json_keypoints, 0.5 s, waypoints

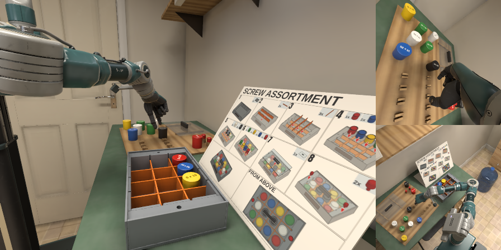R 479 -183 984, 22 -16 -96, 53 85 -2, 33, tips 15 13 124, 15 80 125, 6 43 74, -10 40 66, -21 40 59. Base. Camera 284 -881 1162, 42 88 -25, 91 -42 3
{"arm": {"points": [452.3, -163.6, 1099.3, 464.4, -205.1, 984.3, 492.9, -160.0, 983.4], "thumb": [15.4, 13.2, 124.2], "index": [15.2, 79.9, 125.3], "middle": [5.9, 43.2, 74.1], "ring": [-9.7, 39.9, 65.9], "little": [-21.0, 39.7, 59.1]}, "base": [0.0, 0.0, 0.000]}

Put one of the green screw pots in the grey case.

{"arm": {"points": [446.8, 9.0, 1084.0, 475.6, -40.2, 975.0, 501.9, 6.5, 974.1], "thumb": [15.6, 13.1, 124.2], "index": [15.2, 79.4, 125.3], "middle": [5.7, 43.3, 73.6], "ring": [-9.8, 39.8, 65.9], "little": [-20.8, 39.6, 59.1]}}
